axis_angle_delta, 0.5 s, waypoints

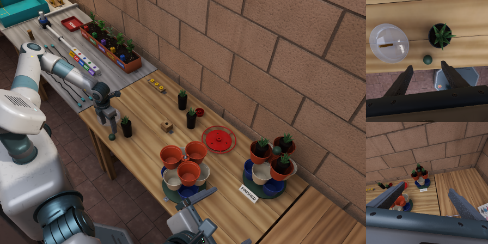R 409 -472 659, 80 18 -57, 1 -96 -29, 128. L 403 408 99, -1 0 -100, 24 -97 0, 82. Base. Camera 152 -647 1340, 37 53 -76, 84 -55 2

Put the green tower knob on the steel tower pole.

right position: 0.0 0.0 0.0
left position: 0.0 -0.3 -3.8; rotation: 0.33 -0.43 -0.84 0.1; gripper: 7.0
base: 0.0 0.0 0.0
